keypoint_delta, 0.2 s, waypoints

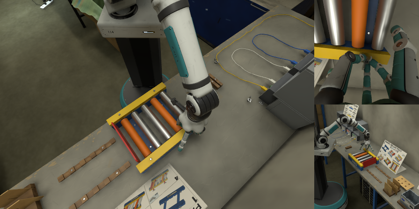R 99 618 185, -1 100 -1, 99 1 -16, 13, tips 0 -15 146, 89 -29 145, 11 10 146, -7 12 146, -96 -32 142. Camera 721, -6 90 44, 100 7 0

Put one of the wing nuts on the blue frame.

R501499499498500503506499497t500499500i500500500m500502500r499500500l500500500
